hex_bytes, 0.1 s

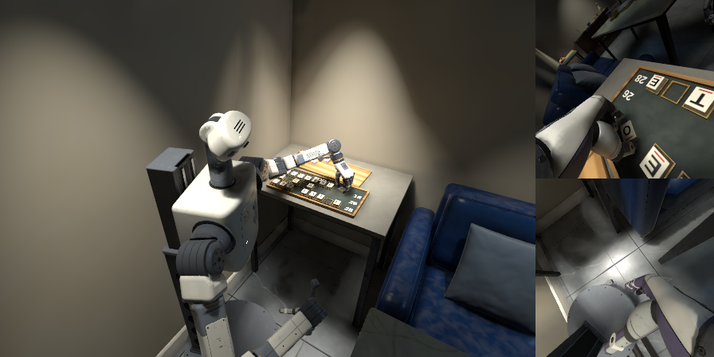R 75 1049 653, -65 62 44, 72 69 8, 96, tips 15 -12 123, 21 106 124, 4 106 125, -13 107 122, -28 104 102. L 369 878 1248, 2 100 -2, -59 3 81, 20, tips 15 -22 125, 15 -70 126, 6 -44 74, -10 -40 66, -21 -40 60. Base. Camera 1672, -1 54 84, 100 2 0

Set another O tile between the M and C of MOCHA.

8008008008008008000008008008008008008008008008008008008008008008008027FF7E78017FC7E5F567FF7C07E880C8457E98008007E68018007DD8008007E6800800800
